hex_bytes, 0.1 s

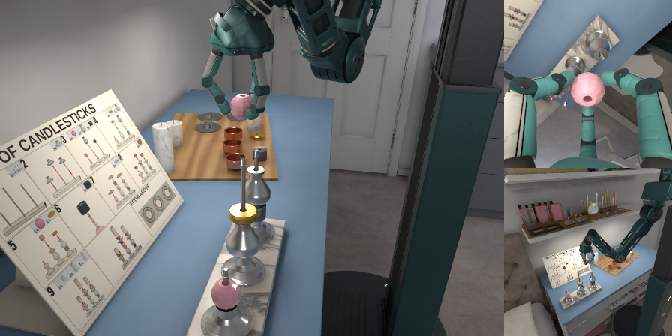R -13 228 689, 0 100 1, 100 0 4, 39, tips 0 -28 151, 24 14 151, -24 14 151. Base. Camera 1285, 0 45 89, 100 -1 0

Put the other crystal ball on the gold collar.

6E57E37FD7FE801751D6D800800800800800800800800800800800800
